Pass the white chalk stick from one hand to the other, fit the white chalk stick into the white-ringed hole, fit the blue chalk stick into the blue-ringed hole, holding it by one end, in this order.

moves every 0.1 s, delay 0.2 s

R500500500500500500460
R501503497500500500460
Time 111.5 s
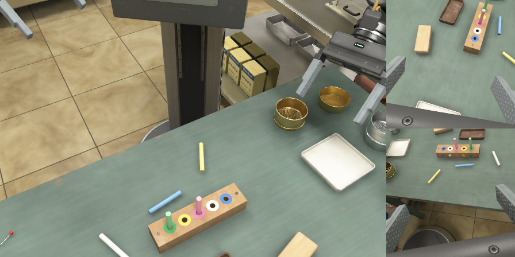C549 R436592399560563452435505425110e341570453 L560616365450566444438517576110e645585433

R502507491501500501460
R505516480502500503460
R509525468503500504460
R512534457503499505460
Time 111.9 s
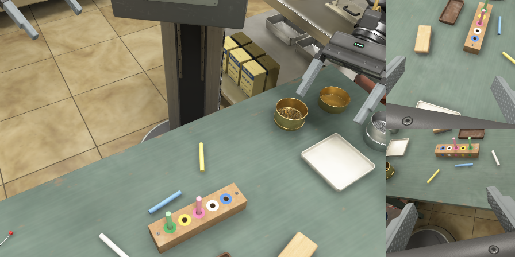C549 R437593397560564452435505425081e341571452 L560616365450566444438517576110e645585433

R513538451504499506500
R513542448504500507500
R513542448504500507500
R513542448504500507500e533513460
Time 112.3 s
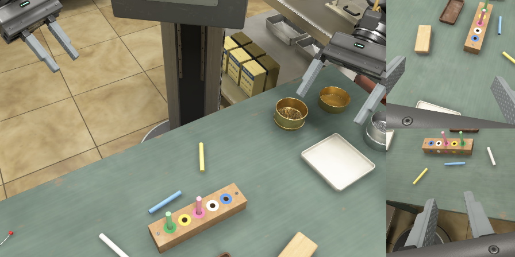C549 R441606381556571457435504424034e348575437 L560616365450567444438517576110e645585433

R514541448504500507500e533510463
R514541447503500507500e537510464
R513541448503500507500
R513541448504500507500
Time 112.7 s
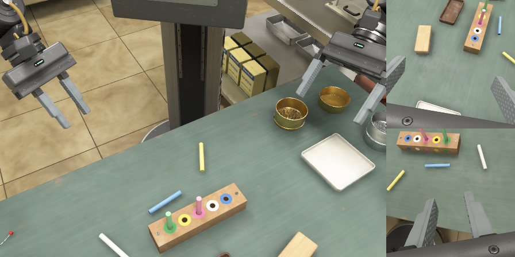C549 R447625358548579462436503423034e364582417 L560616365450567444438517576110e645585433

R513541448504500507500
R513539450503500507500
R512537453503500507500
R509529462502500505500
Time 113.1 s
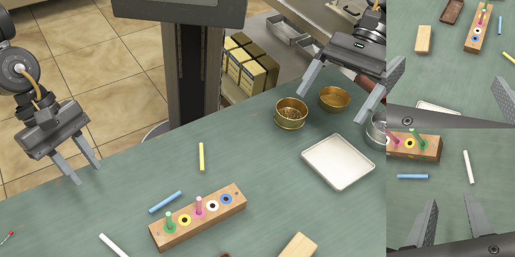C549 R452641338541585468436502423034e382585405 L560616365450567444438517576110e645585433

R506520473501500504500
R503510485
R501503493
hold
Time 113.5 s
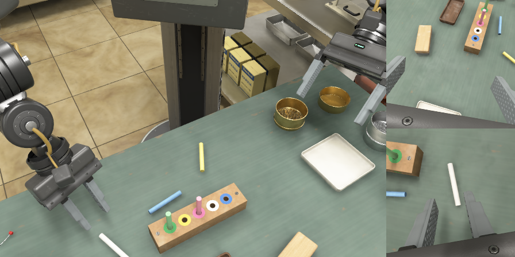C549 R455650327537588470437500422034e396587398 L560616365450567445438517576110e645585433

hold
hold
R500508500
R500517501
R500529501
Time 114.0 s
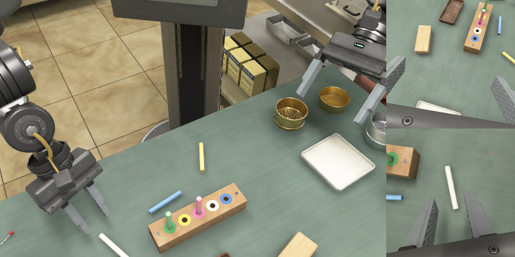C549 R455650326537588470437500423034e396587398 L560616365450566445438517576110e645585433

R500535500
R501534500
R501526500
R500516500
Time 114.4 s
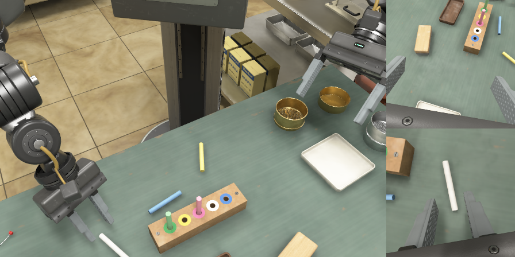C549 R455660326537588470437500423034e397592398 L560616365450567445438517576110e645585433

R500510500
hold
hold
hold
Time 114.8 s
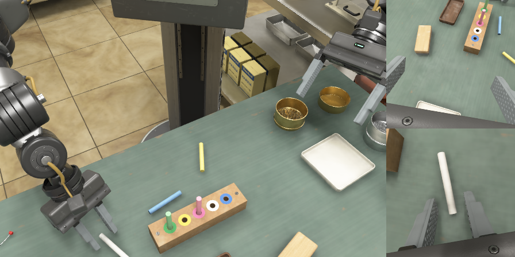C549 R456668326537588470437500423034e397597399 L560616365450566445438517576110e645585433

R500500501500501500473
hold
hold
hold
R500500500
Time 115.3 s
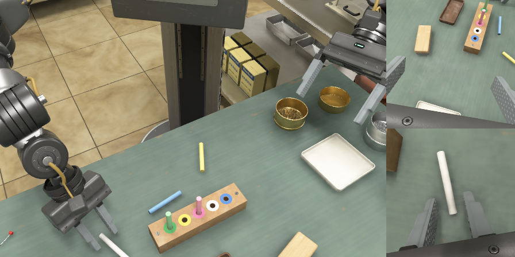C549 R456668327536588469436500423026e397598399 L560616365450566445438517576110e645585433

hold
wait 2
R500496500 L493500497504498502460
R501491501 L483501493509496505460
R503482502499499499500 L468502487516493509460
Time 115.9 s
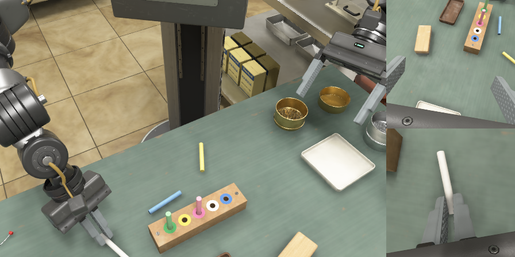C549 R456668327536588469436500423009e397597399 L560616365450567445437517576110e645585432

R505475505498499498500 L457504482522491512460
R511466510494498495500 L447504478527489515460e461507434
R518462515490497493500 L444503478529488516464e460500442
R527461522485496490500 L443502477530487516500
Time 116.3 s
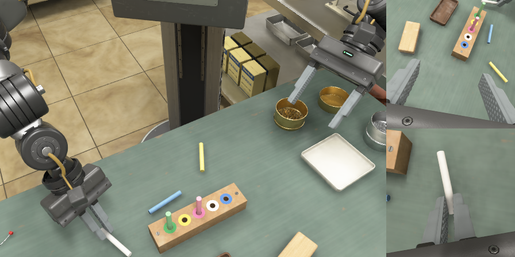C549 R457662327538587469437499423009e395595399 L549617360447571454431495572070e638589416

R532462526481495487500 L443501478530487516500
R534466529480494485500 L443502477530487516500
R534466529479494485500 L443502476529487516500
R532468527481494486500 L445502476528488516500
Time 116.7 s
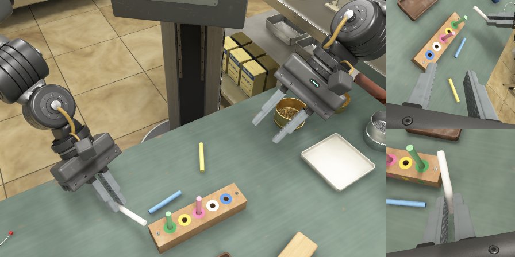C549 R468645336551572453440491420009e381598406 L525618351436573476426450545034e617591391

R529471525483495487500 L449500478526489516500
R521478518487496490500 L461500484520491512500
R514486512491497493500 L474500489513493508500
R508493506 L487499494506496504500
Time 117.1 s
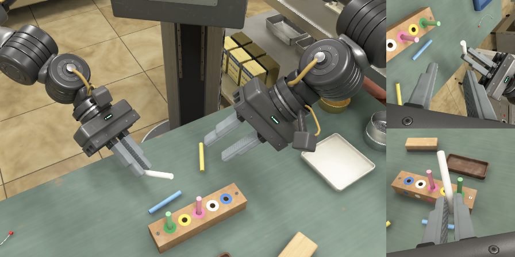C549 R480634346566549443444481419009e376606411 L504619342424564491435425510034e601597381

hold
L500499500500500501500
hold
L500500500
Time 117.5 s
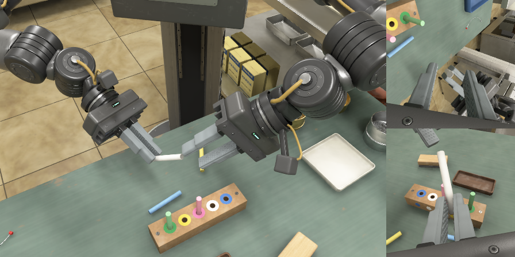C549 R482631348569543441444479419009e376608412 L499619340421561493439421501034e599598380

L498501500
L496502502
L493505504
L489508505
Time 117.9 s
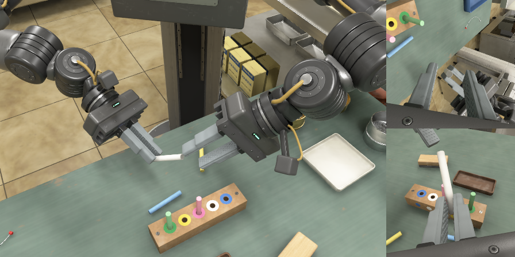C549 R482631348569543442445479419009e376608412 L498619340421561493439421501034e598598379

L486510506
L484511507501500501500
L486510507
L490507505
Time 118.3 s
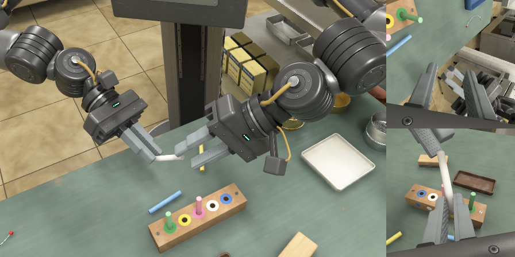C549 R482631348569543442445479419009e376608412 L495622341421561493439421501034e597600379

L495503503
L498502501
L499501501
hold
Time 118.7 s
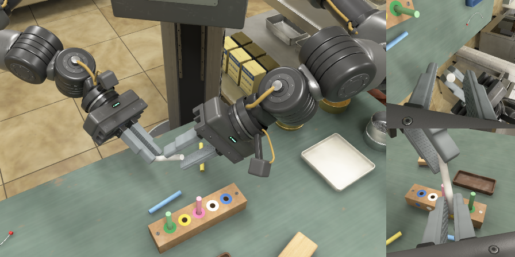C549 R482631348569543442445479419009e376608412 L490625343420560494440420500034e594603378

hold
L500499500500500500474
hold
hold
L500500500
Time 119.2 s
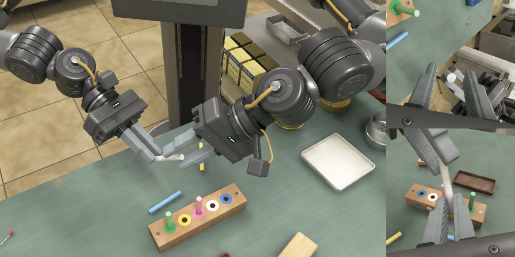C549 R482631348569543442445479419009e376608412 L490625343420560494440420500028e594603378

hold
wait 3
R500500501499500500525
hold
hold
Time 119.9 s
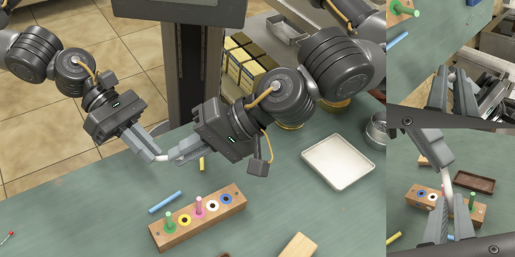C549 R482631348569543442445479419009e376608412 L490625343421560494439420501009e594603378

hold
hold
hold
hold
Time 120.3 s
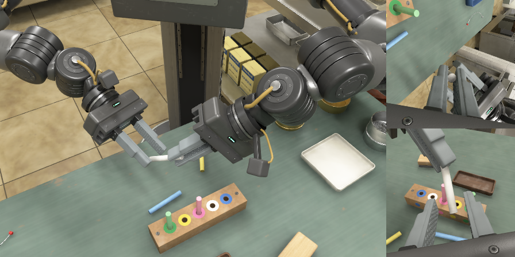C549 R482631349569543441445479420034e376609412 L490625343420560494440420500009e594603378

hold
R498499501 L503499499
R496499503 L506498497
R495500504501499500500 L511498495497500497500
R496502504502498500500 L514500495494501493500
R498506503504496501500 L517504496489501488500
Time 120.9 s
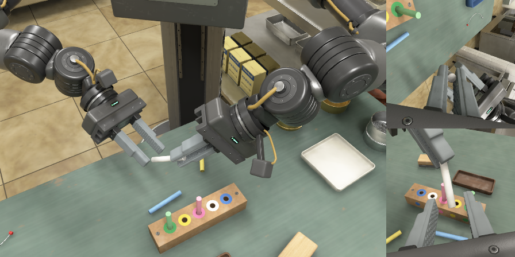C549 R481631349569543441445479420034e375608412 L492624343421560494439420500009e595603379

R502510501506493501500 L518509497485501483500
R506515498508490502500 L518514499481501478500e500474497
R510518496510488502500 L517517501478502474500e496462495
R513520494510488502500 L517518502477502473500e492454495
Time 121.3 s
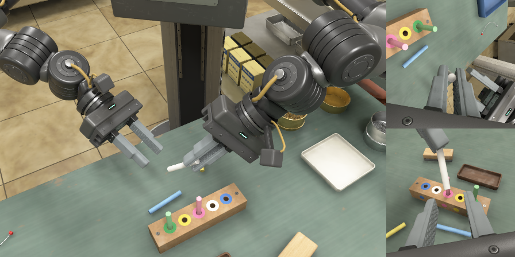C549 R482635350573548451452484414034e375607412 L499628341435574481424437516009e596595378

R515520493510488502500 L517517503476502472500e486453494
R514517493509490502500 L516518503478502474500e477456493
R512513494508492502500 L514518502480502477500e473462493
R508509496505495501500 L511518501484501482500e474471494
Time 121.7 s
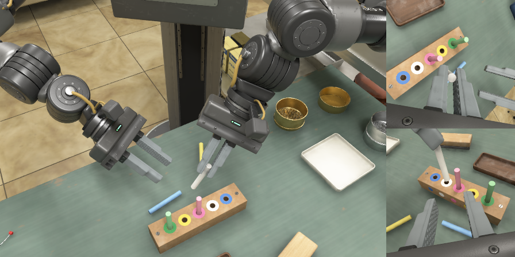C549 R486642347578554468465494406034e381606408 L505634342459582461410470531009e594582376

R505506497503497501500 L508516501488501487500e475480495
R502503499 L504514501494500492500e482489496
R501501499500499500500 L502511501498500496500e490494498
L501507501e494497499
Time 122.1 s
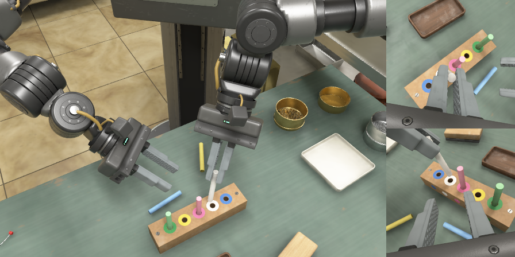C549 R489645346579557477472500404034e387605404 L509640342477580445407498536009e584571374

Le497495500
L500501500
R500500501
hold
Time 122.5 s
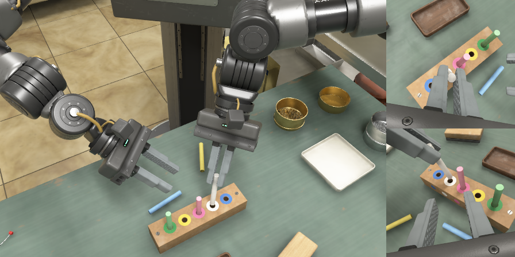C549 R490645346579557477472500404034e388605404 L509643342479580444407500536009e581568374

hold
hold
L500502501499500500500
L500504501
L500506501
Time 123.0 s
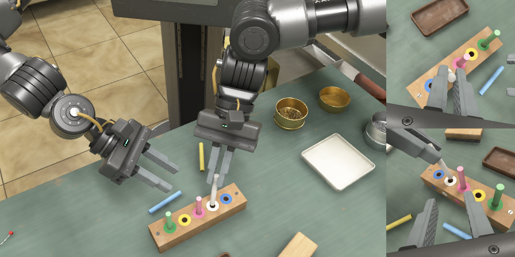C549 R490645346579557477472500404034e388605404 L509643342478580444407500536009e581568374

L500505500
L500505500
L500504501
hold
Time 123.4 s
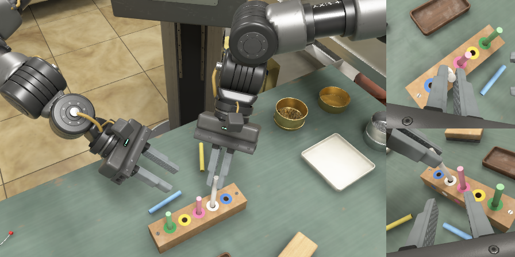C549 R490645346579557477472500404034e388605404 L509645342478580444407500536009e581570373

L500501502
L500501501502500499500
L500501500504500499500
L499501497507500497500
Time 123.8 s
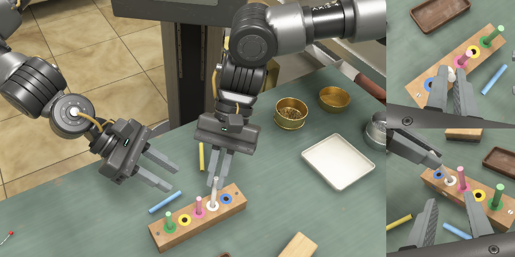C549 R490645346579557477472500404034e388605404 L509646343479580444407500536009e581570373

L498501495510500496500
L497500494512500496500
L498500494512500496500
L498500496
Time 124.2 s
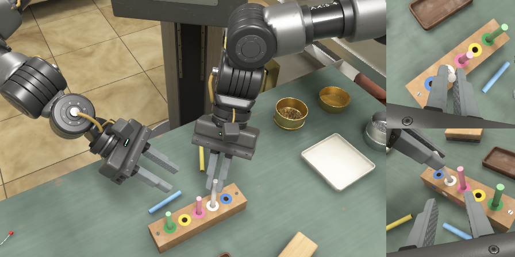C549 R490645346579557477472500404034e388605404 L509647341482586452407500536009e579569373

L499500499503500499500
L500500500
L500500500
hold
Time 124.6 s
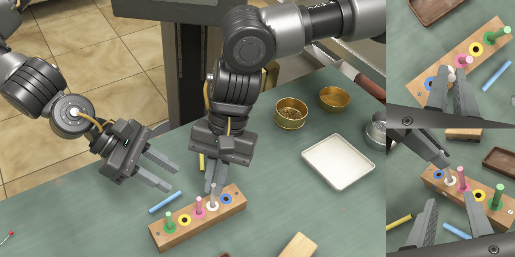C549 R490645346579557477472500404034e388605404 L508647340485590460407500536009e577568372

L500501500
L500503500
L500506500
L500507500
L500508500
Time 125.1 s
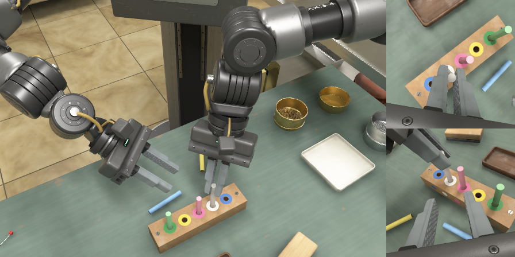C549 R490645346579557477472500404034e388605404 L508648340485590460407500536009e577569372

L500508500
L500507500
L500505500
L500504500
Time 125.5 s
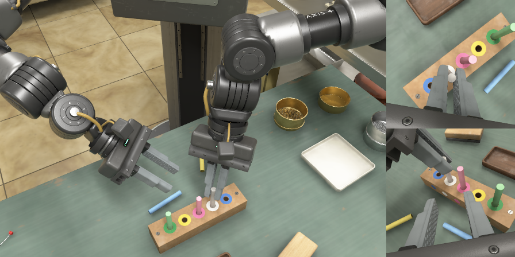C549 R490645346579557477472500404034e388605404 L508651340485590460407500536009e577571372

hold
hold
L500501500
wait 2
L500501500500500500525
hold
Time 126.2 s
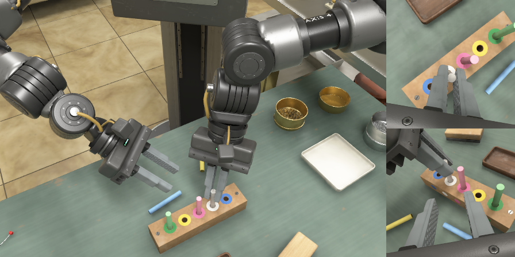C549 R490645346579557477472500404034e388605404 L508652340485590460407500536009e577572372

hold
hold
hold
hold
hold
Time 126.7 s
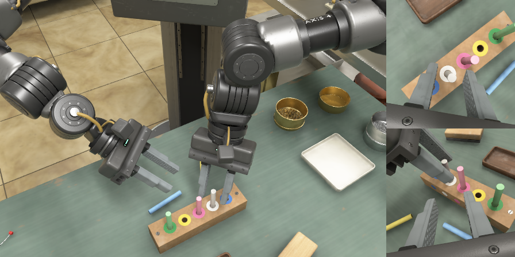C549 R490645346579557477472500404034e388605404 L508652340485590460407500536034e577572372

hold
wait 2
R498499503501504500500 L501494502e498493501
R495497506501509501500 L500488504500501500500e499489502
R491496512502517502500 L496480507500505500500e501483504
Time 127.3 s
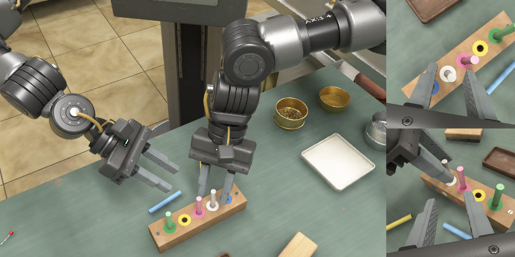C549 R489645346579557476471500404034e388605404 L508652340485590460407500536034e577572372

R488493518503525503500 L489475511499510500500e502483504
R484493523504531503500 L478478515499519501500
R482491525504534503500 L469487517498526501500
R481492525504534503500 L466502517498528502500
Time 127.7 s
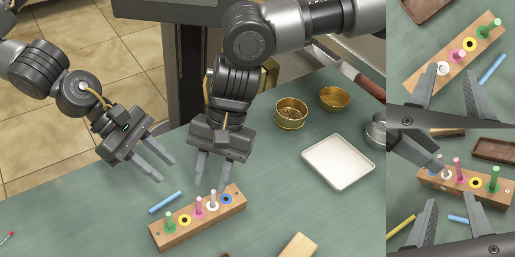C549 R486644351569560460449502414034e383606406 L506644343481590461410500544034e577567373

R483492524504532503500 L467514515498527502500
R484493523504530503500 L474519511499522502500
R486493521504527503500e547440475 L484516507499514501500
R486494521504526503500e561423479 L490512505499509501500
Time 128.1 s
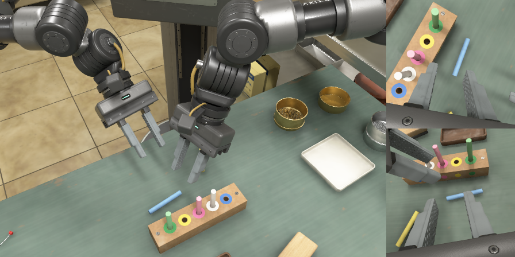C549 R479640361544565438417504445034e384599404 L493646349467589468432500573034e576569372

R485494522504527504500e577402488 L494508504
R483493522504527504500e587399502
R483494517503524505500e577419511
R486495512502518504500e557446514
